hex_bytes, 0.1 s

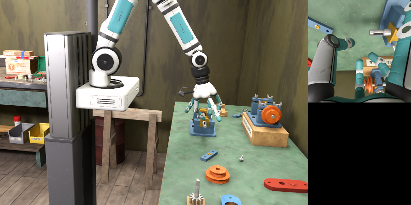R 254 393 1206, 26 97 0, 84 -22 50, 42, tips 0 -29 147, 111 -36 131, 17 24 147, -17 24 147, -113 -36 129. Base. Camera 528, 1 28 96, 100 -4 0

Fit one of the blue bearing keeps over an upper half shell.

71179282381F7F6A56BB9800800800800800800800800800800800800800800800800800800
